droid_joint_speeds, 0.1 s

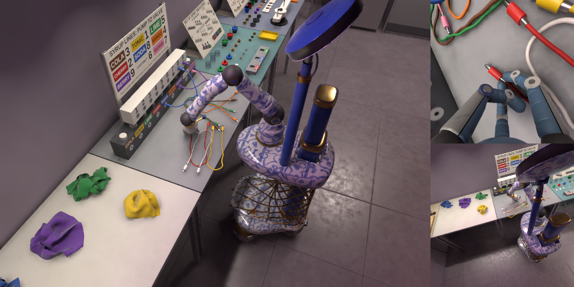R joints -28 35 2 109 -46 51 -50, 499 92 866, 21 -50 -84, -33 77 -55, 17, tips 0 28 102, 10 4 146, -10 5 145. Torso joints 497. Base. Camera -143 1226 2169, 27 -62 -74, -92 -39 -1

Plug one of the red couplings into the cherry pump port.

[0.00, 0.00, 0.00, 0.00, 0.00, 0.00, 0.00, 0.98, 0.000, 0.000, 0.000, 0.000, 0.000, 0.000, 0.000, 0.000, 0.000, 0.000, 0.000, 0.000, 0.00]
